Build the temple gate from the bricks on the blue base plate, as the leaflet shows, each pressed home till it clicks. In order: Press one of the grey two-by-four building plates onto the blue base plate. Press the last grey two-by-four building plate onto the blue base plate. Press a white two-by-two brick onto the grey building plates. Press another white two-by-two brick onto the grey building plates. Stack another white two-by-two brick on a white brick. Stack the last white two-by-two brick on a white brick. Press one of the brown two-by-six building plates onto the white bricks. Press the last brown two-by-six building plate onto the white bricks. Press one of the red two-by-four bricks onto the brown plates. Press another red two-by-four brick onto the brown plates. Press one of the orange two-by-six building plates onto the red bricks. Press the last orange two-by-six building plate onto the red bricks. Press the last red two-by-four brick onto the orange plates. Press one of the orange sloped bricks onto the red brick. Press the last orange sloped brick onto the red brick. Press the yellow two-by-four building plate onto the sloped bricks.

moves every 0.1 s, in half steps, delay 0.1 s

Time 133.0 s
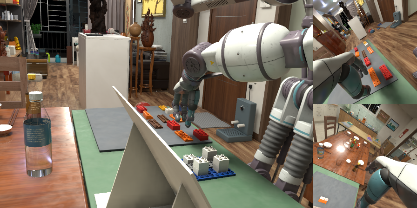C515 R473474570500600501402501481119t521486652i530630654m506630655e531474671 L525580504500600502533502406036t521470653i533414655m509413654e609500401

L487500614e437542556
L487502614
L487502614
L487500614
L488502613
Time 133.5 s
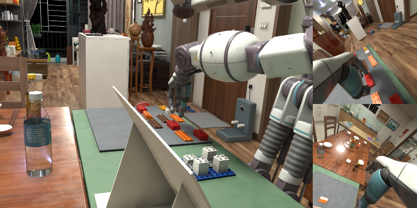C515 R473474570500600501402501481119t521486652i530630654m506630655e531474671 L522581534500600502532502405036t521470653i533414655m509413654e593511417

L488502613501502501500
L488500613
L487500614e446528585
L487502614
L488504607
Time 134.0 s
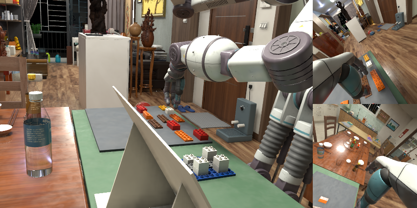C515 R473474570500600501402501481119t521486652i530630654m506630655e531474671 L518581563500600502532502405036t521470653i533414655m509413654e578521438

L488506599
L490512583
L492520566
L497528540
L498528518
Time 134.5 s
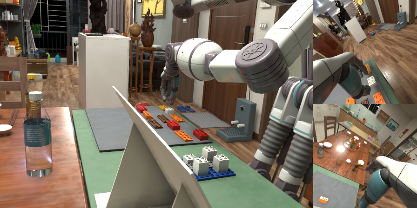C515 R473474570500600501402501481119t521486652i530630654m506630655e531474671 L515584587500600502532502405036t521470653i533414655m509413654e570527458

L500522506
L501512501
L500504500500502500500
hold
hold
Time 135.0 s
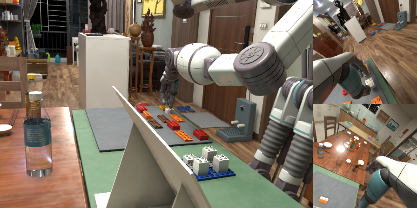C515 R473474569500600501402501481119t521486652i530630654m506630655e531474671 L515588590500600502531502405036t521470653i533414655m509413654e570528461

hold
L504502496
L506502494
L506506497
L503510500
